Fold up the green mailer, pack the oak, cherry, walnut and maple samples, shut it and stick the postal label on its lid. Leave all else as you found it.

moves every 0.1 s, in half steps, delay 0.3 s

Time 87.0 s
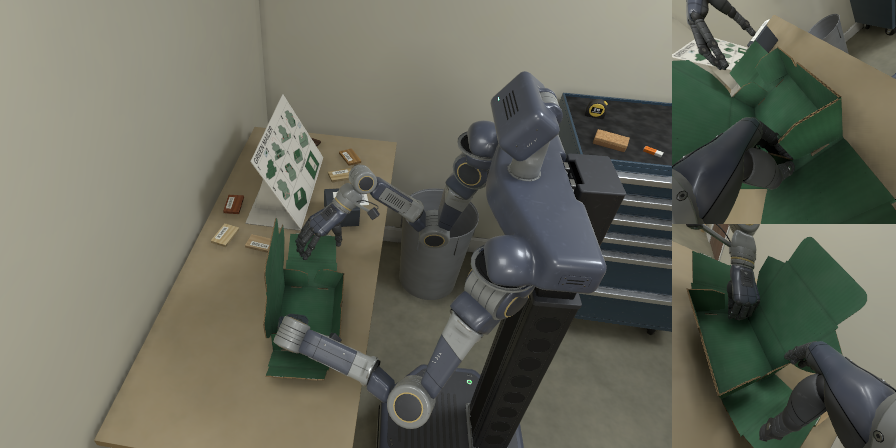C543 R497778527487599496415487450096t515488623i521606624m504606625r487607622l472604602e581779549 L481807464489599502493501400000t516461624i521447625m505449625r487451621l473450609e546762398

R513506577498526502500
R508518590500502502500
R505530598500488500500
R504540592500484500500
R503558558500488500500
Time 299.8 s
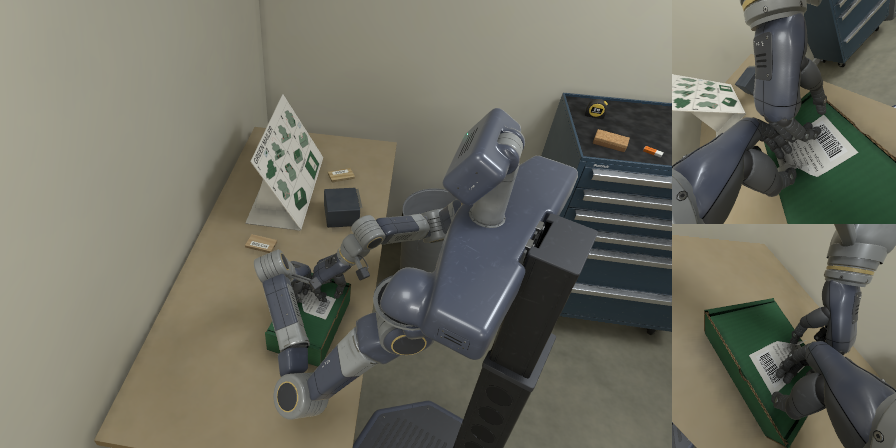C543 R503789491509600501401509491019t515530624i523564625m507564625r490540566l479539560e580766539 L482789491499600497460497408025t515473624i523434625m506433624r490459565l479461559e488763401

L500508496t500504499i501486501m501490502
Lt500499500i501488501m501492502
Ri501500500 Lt500497500i501489501m501493502
L503510501t500497500i501495501m500495502
Lt500493500i500501501m500500501r500500499l500500499
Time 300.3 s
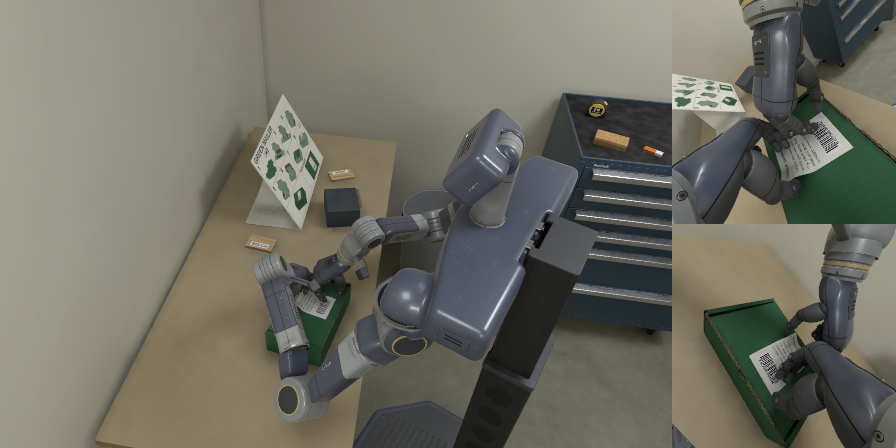C543 R503788491509600501401509491019t515530624i523563626m507564625r490540566l479539560e579766539 L481788489499600497460497408049t515486624i523424625m506422624r490459566l479461560e488764400

R504506500 Lt501490499i500505500m500503500r500500497l500500497
Lt501488499i500506500m500505500
L502510495t500494499r500500497l501500497
Ri500501499 L500510489t500501500i500502500m500501500r500500497l501499498
L498510486t499505501i500501500l501499498
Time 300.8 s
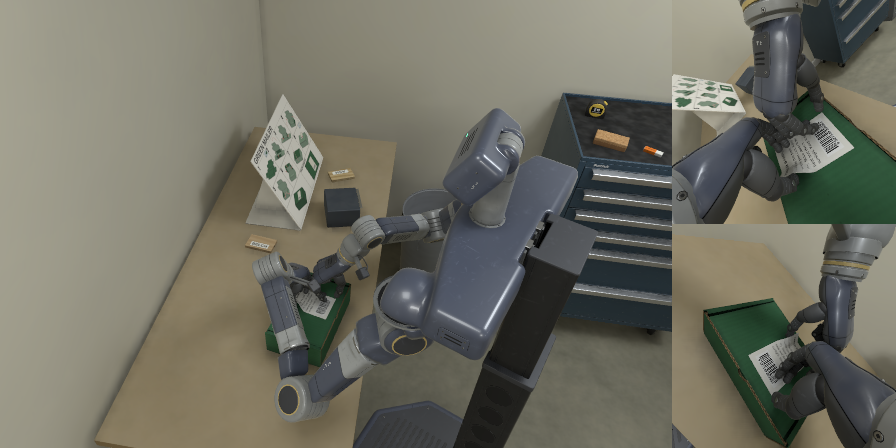C543 R503788491509600501401509492019t515530624i524563626m507564625r490540566l479539560e579766539 L481788490499600497460497408039t516477624i523424625m507424624r490459564l479461558e488764400

L498510486t500506501m500498501r500500497l500499498
L498510486t500505501i500503500r500499499l500500499
L497510488m500498501r500499500l500500501
Ri500499501 L498510490t500503500r500500502l500501502
Li500503500l500501502
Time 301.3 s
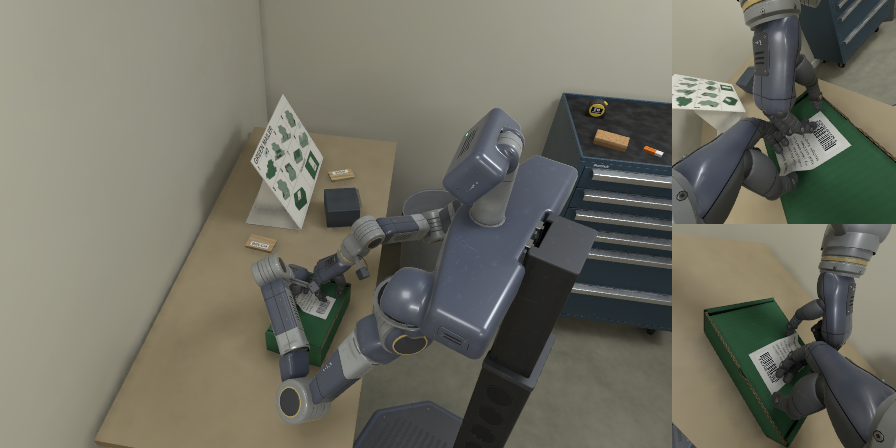C543 R503789492509600501401509491019t515530624i524564625m507564625r490540566l479539560e580766539 L481788488499600498460498408041t515478624i523420625m507425625r490459560l479459554e489764399

Lt500503500i500501500m500500501r500500502l500500502
Lr500500502l500500502
L499510494
Ri499500500 L497510488i500501500r500500502l500500502
L496510482r500500502
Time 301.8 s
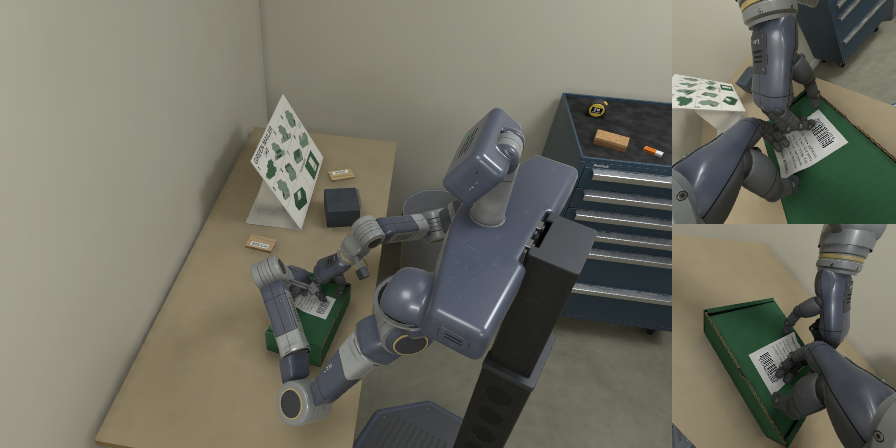C543 R503788491509600501401509491019t515530624i524564625m507564625r490540566l479539560e579766539 L480788487499600498460497408045t515482624i523422625m507422625r490459563l478460557e489765398

L494510476m499504501l500500501
L494510476r500501501
L492510477m500505501l501501501
L492508477m500506501
L492508477
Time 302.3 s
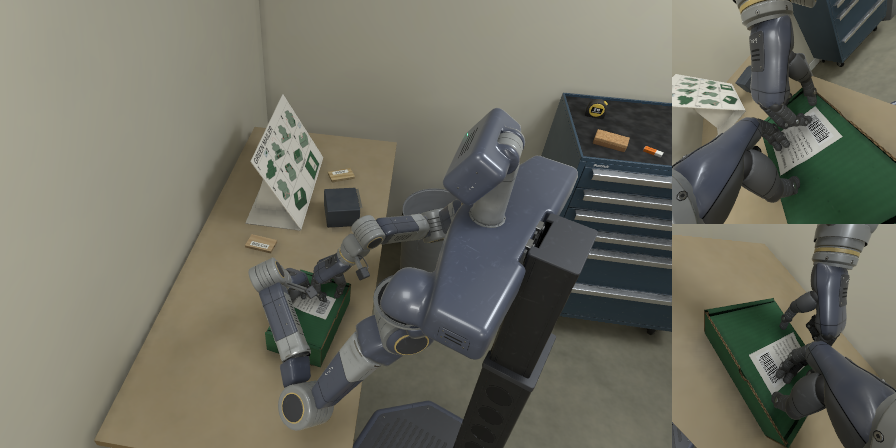C543 R503788491509600501401509491019t515530624i523564625m507564625r490540566l479539560e579766539 L479788484498600498460497408047t515483624i523423625m506420625r490459565l478460559e490765396

Ri501500500 L492508477m500506501e501496487
L492508477m500505500
L493508479m500505500
L496508486
L499508492
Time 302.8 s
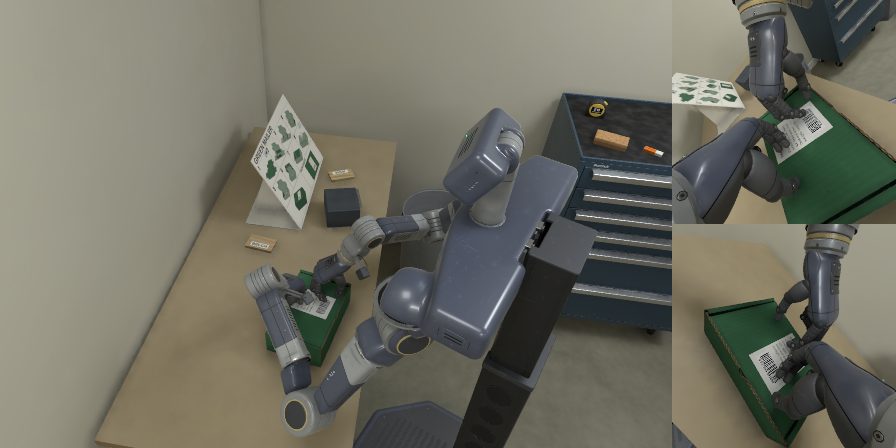C543 R503789491509600501401509491019t515530624i524564625m507564625r490540566l479539560e579766539 L477788479498600498460497408046t515483624i523423625m506423626r491460566l479461560e492765393

Lm500502501
L500508496
L500506496
L500500496m500501501
L499492494
L497486484498500501500
Ri500501501 L498482470m500499499
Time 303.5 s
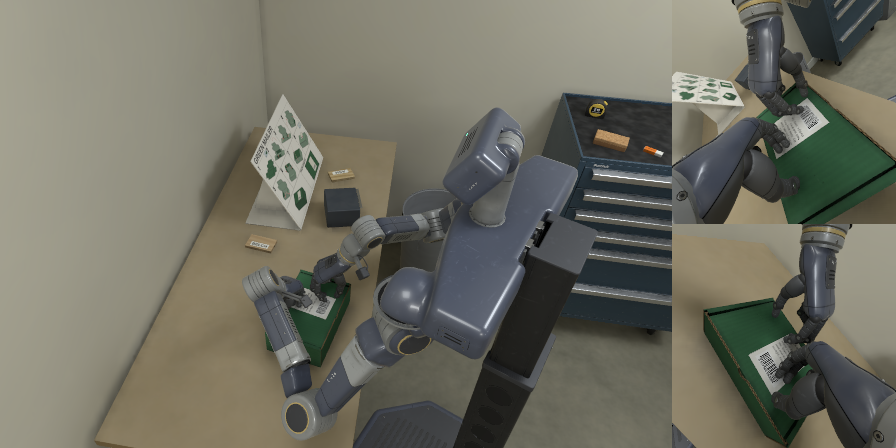C543 R503789492509600501401509491019t515530624i524563625m507564625r490540566l479539560e580766539 L477788478498600497460497408045t515483624i523423625m506424625r491460566l479461560e492765392

L500488456498496501500m500498499
L504496446496494502500
Ri500502501 L505500443496494502500
L506502445498494501500
L504508461497496499500
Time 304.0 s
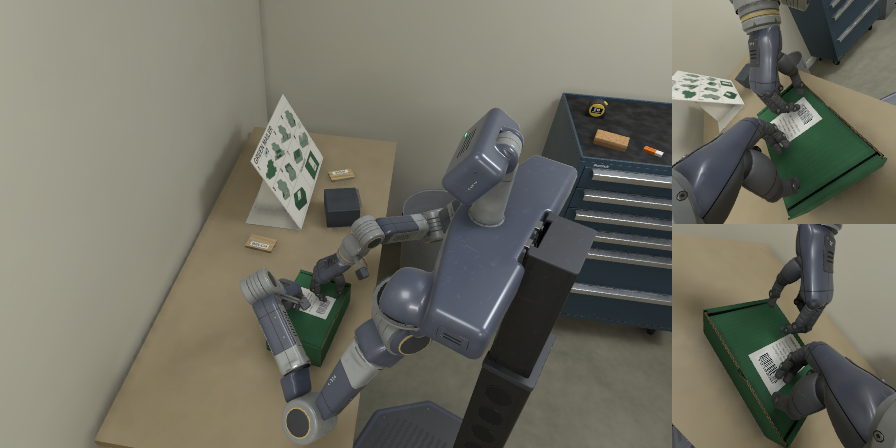C543 R503788491509600501401509491019t515530624i524563625m507564625r490540566l479539560e580766539 L476785471498600496461495408045t515483624i523423625m506424625r491460566l479461560e494765388

L504516480497498499500
Ri500502500 L501520493
L502518499
L502510499
Lm500498501
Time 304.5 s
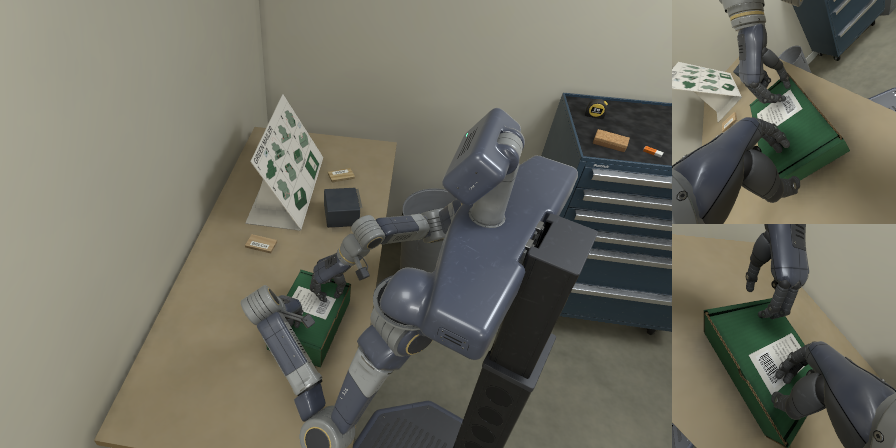C543 R503788491509600501401509491019t515530624i523563626m507564625r490540566l479539560e580766539 L477787459498600494465493406045t515483624i523423625m506423625r491460566l479461560e503769383

Li501499500
hold
R499506503 Li501498501
R482504508i501502500 L501510497m501497502
R463504516i501502501 L501512497
R452504519m500501501
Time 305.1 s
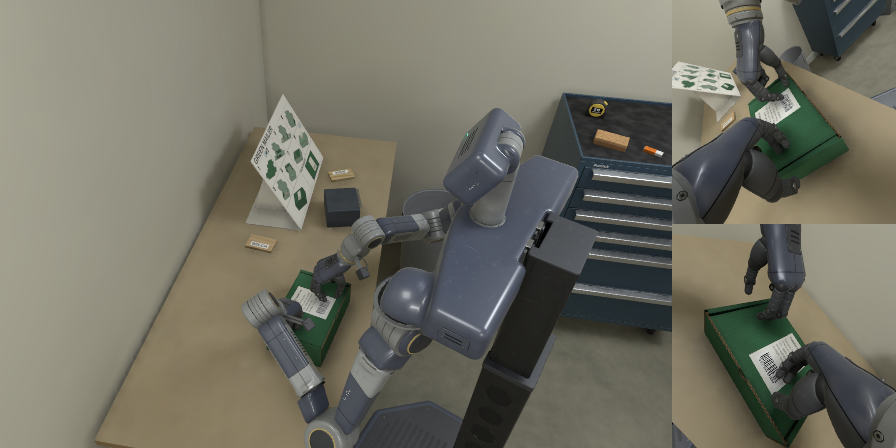C543 R503789491509600501401509491019t515530624i523564625m507564625r490540566l479539560e580766539 L477789459498600495465494406045t515483624i523424625m506424624r491460566l479461560e504770383

R450504520i501505502e465478511 Lm501496502
R449504518
R452504515i501508502m500503501 Li501497501
R461504496i501509502m500503502
R469506474i501510502 Lm500495502
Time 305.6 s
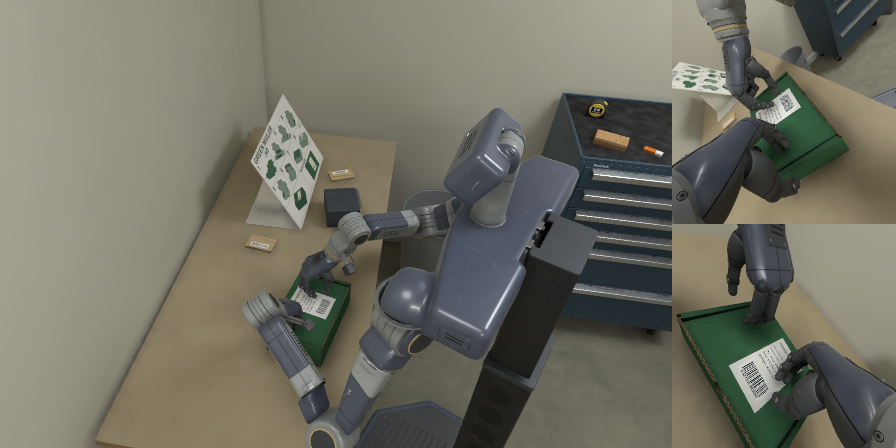C543 R494789495510599501401510491016t515530624i523559624m506562624r490540566l479539560e573763541 L477789459498600495466495406045t515483624i524424625m506424625r491460566l479461560e504770383

R478506460m500503502 Li500497500
R488506453i502510502m500504502 Li500496500
R508506459m500504501 Lm500494502
R527508468i502508502m500504501
R542508472e516512497
